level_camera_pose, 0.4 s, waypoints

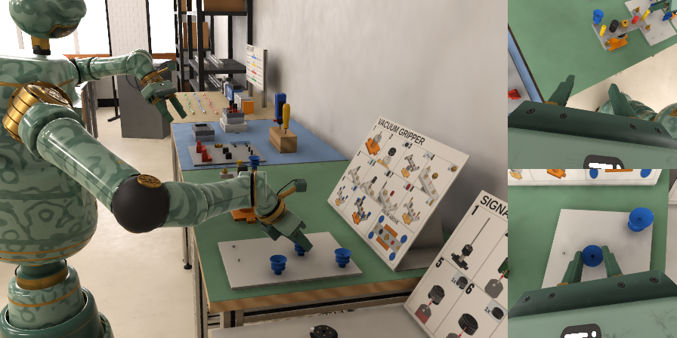R 112 512 994, 54 76 35, 53 1 -85, 35. L -247 317 1480, 57 77 -28, -44 -1 -90, 64. Base. Camera 555, 0 32 95, 100 0 0
R528628499554576535553501415035 L438579620557577472456499410064 B500500500

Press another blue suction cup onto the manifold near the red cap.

R526618501555576536553501415025
